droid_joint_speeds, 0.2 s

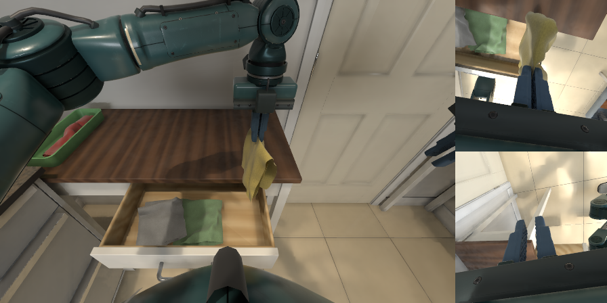R joints 130 91 -106 119 -85 98 -61, 368 -414 1039, 26 0 -97, -97 1 -26, 13. L joints 107 1 -88 75 108 -97 75, 435 -67 1040, -4 0 -100, 0 -100 0, 3. Torso joints 346. Base. Head 0 42. Camera 113 0 1281, 74 0 -67, 0 -100 0

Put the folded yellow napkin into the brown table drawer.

[0.00, 0.00, 0.00, 0.00, 0.00, 0.00, 0.00, 0.88, 0.00, -0.21, 0.04, -0.03, 0.02, 0.01, 0.17, 0.97, 0.000, 0.000, 0.000, 0.00, 0.00, 0.00]
